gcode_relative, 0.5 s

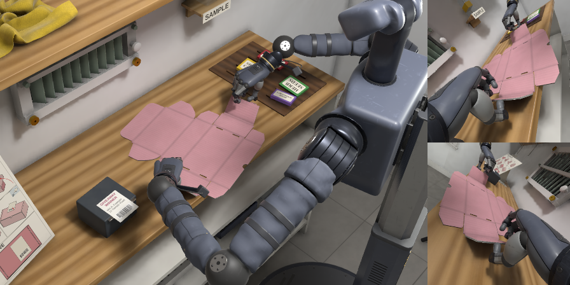R 476 -199 909, 14 30 -94, 39 86 33, 18, tips 17 24 104, 17 70 108, 6 43 74, -10 41 66, -21 39 60. L 476 202 910, 14 -30 -94, -40 86 -33, 17, tips 17 -25 104, 17 -70 107, 6 -43 74, -10 -40 66, -21 -39 60. Base. Camera -165 1223 2268, 33 -63 -70, -87 -50 5

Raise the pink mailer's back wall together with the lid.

T1 G91 G1 X17.3 Y-23.8 Z12.5 A-2.4 B1.8 C-5.4 S16.8
T1 M100 (thumb) -2.2 -4.3 2.2
T2 G91 G1 X-8.8 Y15.1 Z15.0 A1.0 B0.7 C5.6 S16.9
T2 M100 (thumb) -2.2 5.1 2.1
